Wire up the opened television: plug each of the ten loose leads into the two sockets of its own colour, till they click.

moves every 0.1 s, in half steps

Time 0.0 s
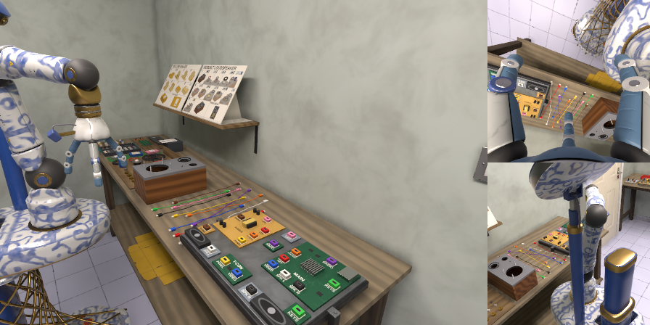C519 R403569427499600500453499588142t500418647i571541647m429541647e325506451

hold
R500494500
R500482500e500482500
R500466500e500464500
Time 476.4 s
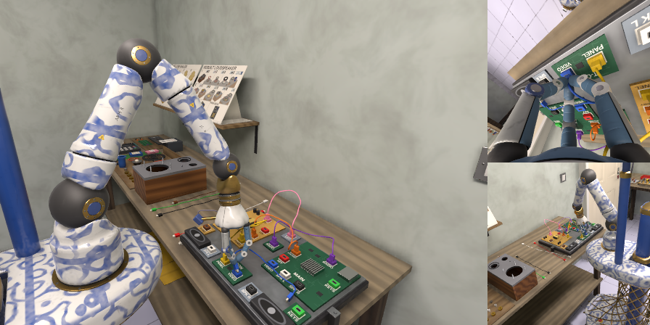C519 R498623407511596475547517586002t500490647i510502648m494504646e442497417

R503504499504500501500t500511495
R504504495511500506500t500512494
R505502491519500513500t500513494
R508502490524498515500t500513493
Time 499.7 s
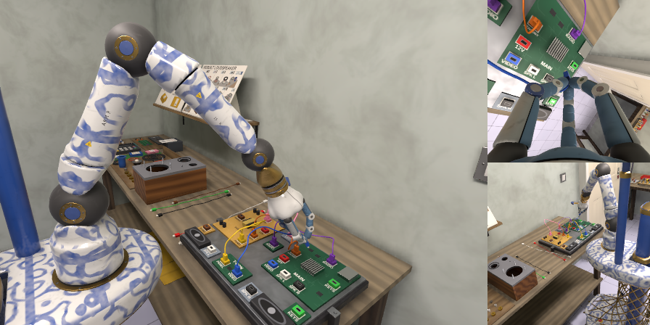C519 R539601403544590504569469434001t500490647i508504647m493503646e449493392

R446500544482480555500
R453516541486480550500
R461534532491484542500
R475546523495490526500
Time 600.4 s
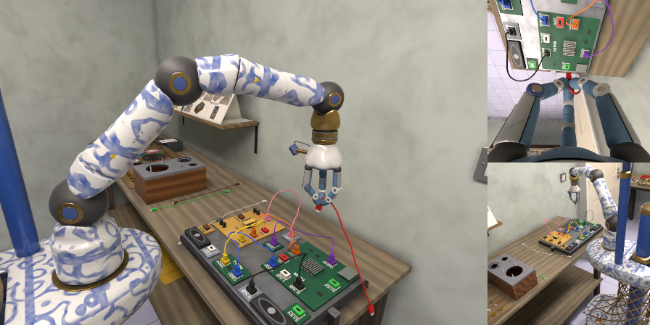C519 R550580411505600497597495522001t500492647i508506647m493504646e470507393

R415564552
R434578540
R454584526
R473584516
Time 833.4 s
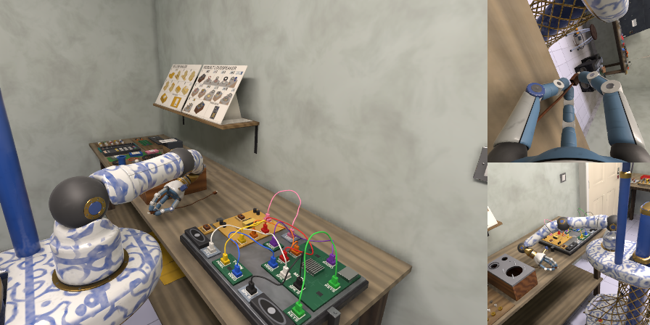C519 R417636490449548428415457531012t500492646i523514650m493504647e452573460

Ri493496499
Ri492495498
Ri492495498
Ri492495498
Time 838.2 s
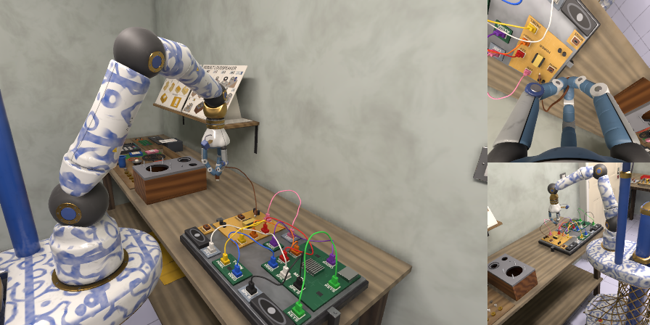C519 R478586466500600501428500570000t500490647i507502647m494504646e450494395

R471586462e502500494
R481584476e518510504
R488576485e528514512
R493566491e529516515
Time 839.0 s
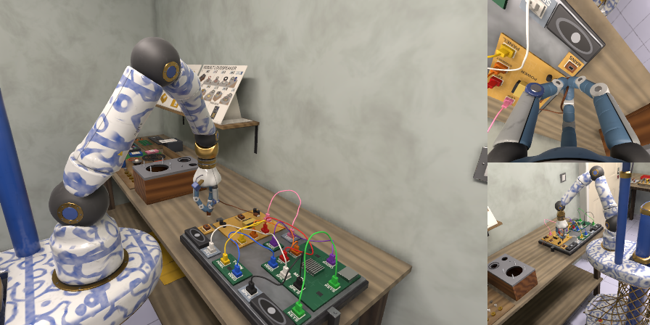C519 R473614459499600500428500570000t500490647i507502647m494504646e458499398

Re502502501
hold
hold
R497504503494512498500t500502499m501499499
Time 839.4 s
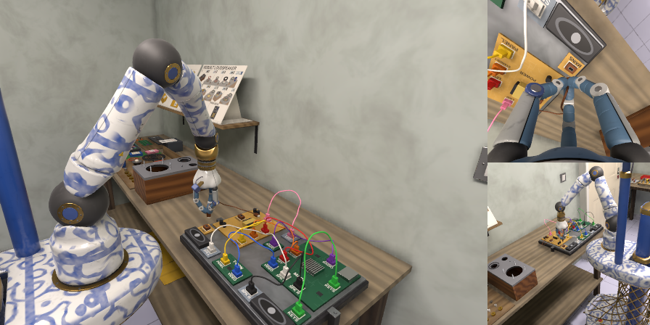C519 R473615459499600500428500570000t500490647i507502647m494504646e458499398

R492508505489528496500t500504499m502498498
R488508509484540492500t500505498m503497497
R488508509481548489500t500506498m505496497
R488508509479554486500t500507497m506494496
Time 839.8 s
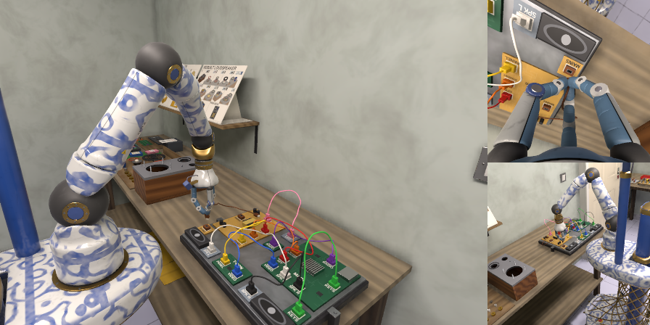C519 R471616460503599490447510584001t500491647i507502647m493505646e456500407

R490508509480554484500m507493495
R490508509481552482500
R491508507483546483500
R492512505488534487500
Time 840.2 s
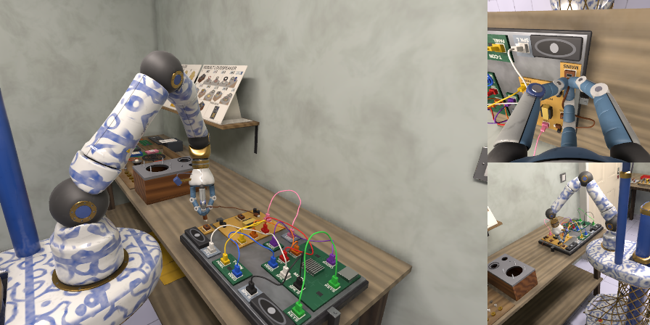C519 R469618461508596473485528595000t500492647i507503647m494505646e454504419

R494514504493520491500
R499512504
R502508501
R503504499500500500500
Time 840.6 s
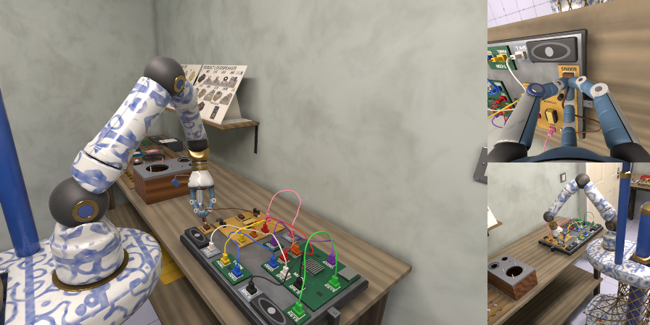C519 R468621462509594467499533594000t500492647i507503647m494505646e455506423

hold
hold
hold
hold
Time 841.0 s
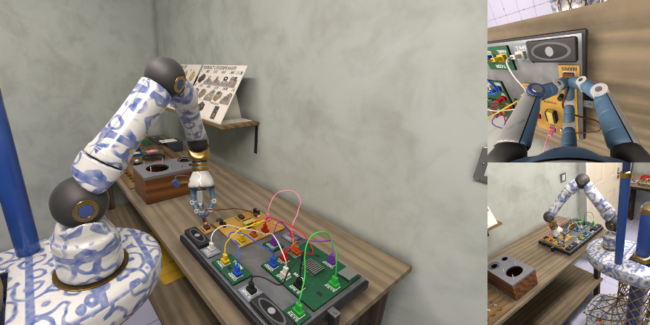C519 R468621462509594467499533594000t500492647i507503647m494505646e455506423

R504502499
R507506498
R507506498
hold
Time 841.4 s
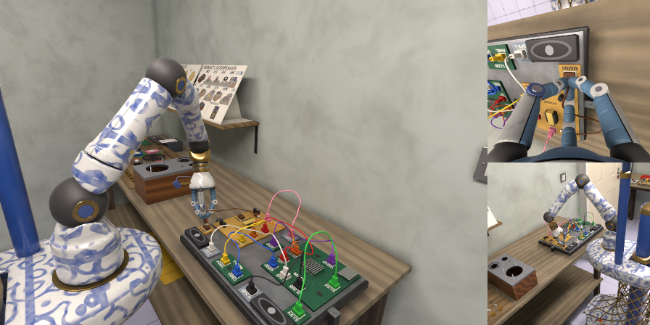C519 R469622462509594467499533594000t500492647i507503647m494505646e455507423

R502502501
R502504501
hold
R500502500
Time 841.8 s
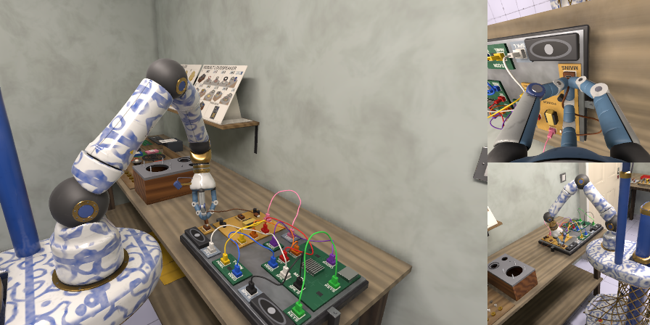C519 R470623462509594467499533594000t500492647i507503647m494505646e456507423

hold
R499502502500502500500
R499502504500508500500
R499500504500512500500t500501499m502497499
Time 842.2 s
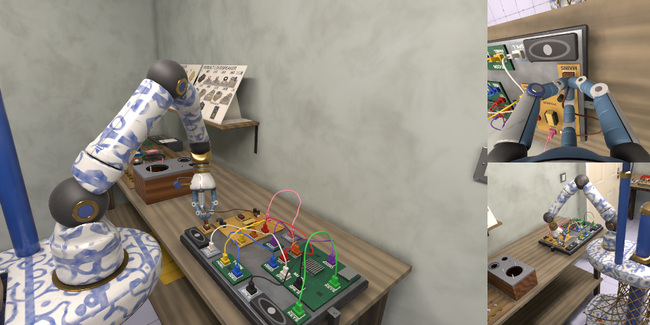C519 R470623462508594467502533594000t500492647i507503647m494505646e456508424

R499500504500510500500m502496498
R497502501500506500500t500501498
Rt500503498i494497497m502498499
R501502498502500501500t500505497m501499499
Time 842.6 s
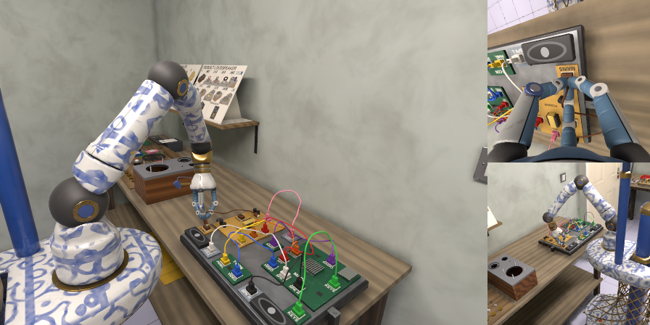C519 R469623462507594466507533594001t500490647i507501647m493504646e456508425

R504502495512500507500t500507497m503498499
R508502490522498515500t500508497m504497498
R509500488525498518500t500510497
R509502488525500518500t500511497m505496498e527490442
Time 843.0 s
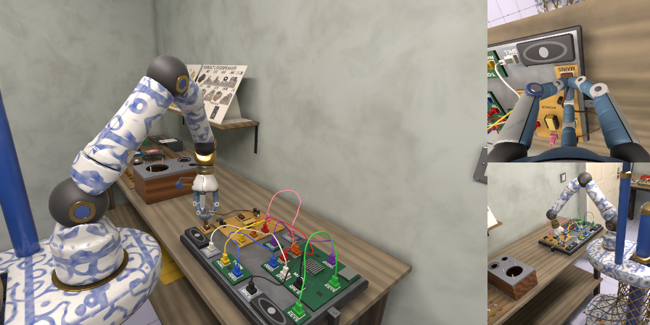C519 R470623461499598479504521598000t500491647i507502647m494505646e458505417

R510504489527500518500t500511496i493497496m506495496
R511506487527498518500m506492495
R510506489527498518500t500509495m507489494
R508508490524498515500t500508494i494495496m508487492
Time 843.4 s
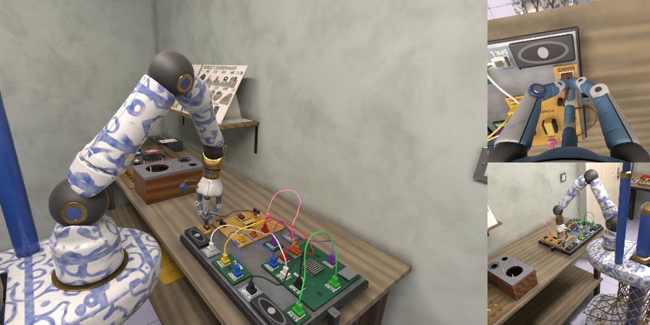C519 R471623460487599496502505600000t500493647i506503647m494506646e464504404

R502506494509500493500
R496506501492502474500t500498499m502495498
R495504502491500478500m503493498
R500504500m504493498
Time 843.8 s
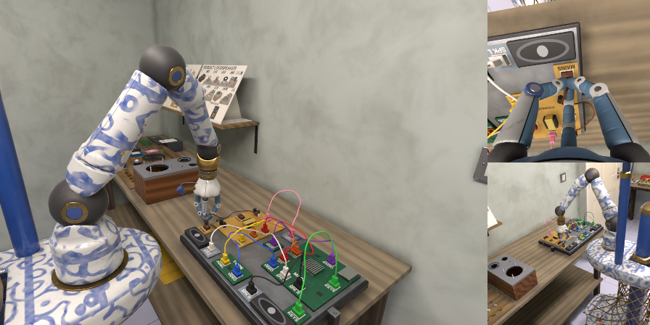C519 R471623459496600499501501600000t500490646i506500645m493503646e459501405

Rt500502500m502497499
Rt500504500m502500499
hold
Rt500505499
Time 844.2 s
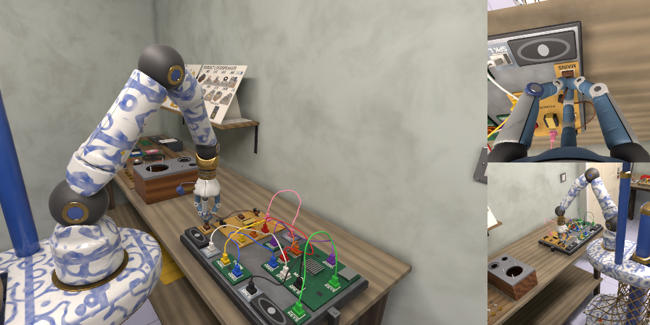C519 R471623459496600499501501600000t500490647i505501645m493504646e458501406

Rt500506498m502499499
R500506500t500507497
R501506503t500508496
Rt500508495
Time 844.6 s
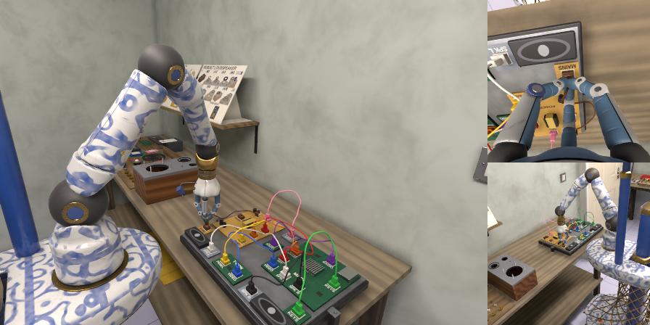C519 R471623459496600499501501600000t500491647i505502646m493505646e458501406

R501506503
hold
hold
R499508502
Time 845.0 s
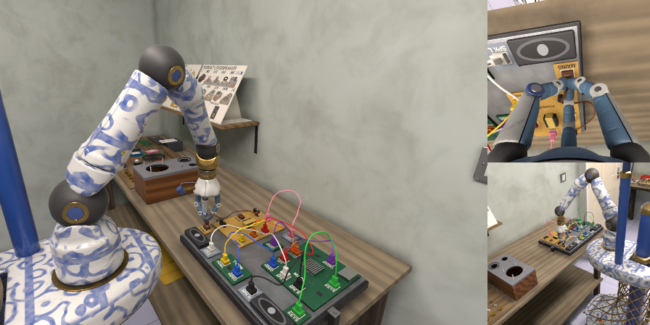C519 R471623460496600499501501600000t500491647i505501645m493504646e458501406

R499510502
R500512500t500501500
Rt500502499
Rt500503499
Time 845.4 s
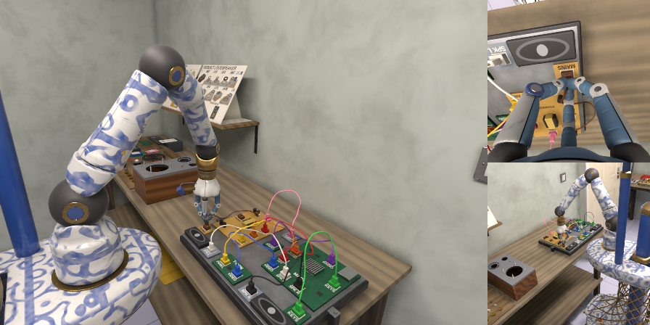C519 R471623460496600499501501600000t500491647i505501645m493504646e459501406

Rt500505499
Rt500506498
Rt500507498
R501512503
